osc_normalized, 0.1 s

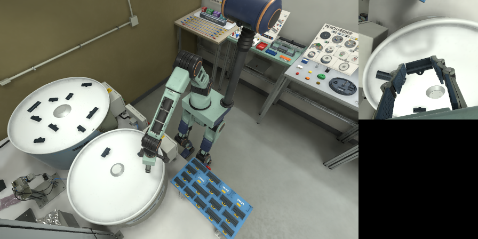R 536 67 79, 12 -16 -98, 79 61 -1, 62. Base. Camera 657 446 1011, -40 -41 -82, -70 72 -3

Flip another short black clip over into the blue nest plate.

[-0.068, 0.144, -0.008, 0.081, 0.092, 0.127, 0.17, 0.000, 0.000, 0.000]
